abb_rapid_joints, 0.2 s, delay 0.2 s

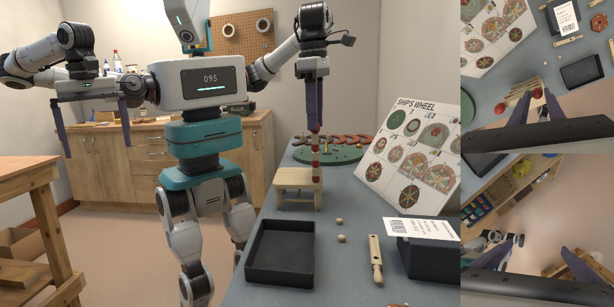R joints 27 106 -6 127 -65 98 -146, 284 -389 246, 0 0 -100, 0 -100 0, 128. L joints 123 21 -116 79 -58 85 80, 508 116 247, 0 0 -100, 50 -86 0, 36. Torso joints 364. Base. Camera 1086 -444 392, -86 45 -25, 48 87 -9
T_ROB_R: MoveAbsJ [27.1,106.5,-5.8,126.9,-64.8,98.1,-146.1], vmax, fine, tool0;
T_ROB_R: g_MoveTo 128.0;
T_ROB_L: MoveAbsJ [123.0,20.8,-115.5,79.3,-57.6,85.0,80.2], vmax, fine, tool0;
T_ROB_L: g_MoveTo 36.5;
Set_torso [363.9];
Set_base [0.0,0.0,0.0];

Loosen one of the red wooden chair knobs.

T_ROB_R: MoveAbsJ [27.0,106.4,-5.8,126.9,-64.9,98.1,-146.0], vmax, fine, tool0;
T_ROB_L: MoveAbsJ [118.5,22.6,-108.4,79.4,-63.1,88.8,29.1], vmax, fine, tool0;
Set_base [-0.2,0.0,0.0];
